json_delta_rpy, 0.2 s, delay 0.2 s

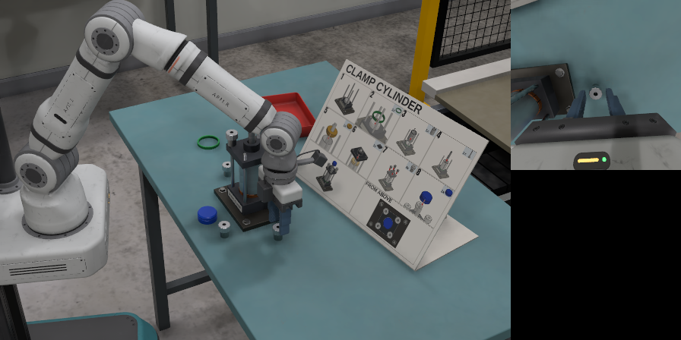R 554 -219 44, 0 0 -100, 30 -95 0, 37. Camera 336 -1386 1027, 12 81 -58, 99 -14 0

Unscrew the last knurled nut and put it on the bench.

{"arm": {"position": {"x": -3.8, "y": 7.3, "z": 41.1}, "rotation": {"roll": -0.1, "pitch": -0.2, "yaw": -24.5}}}
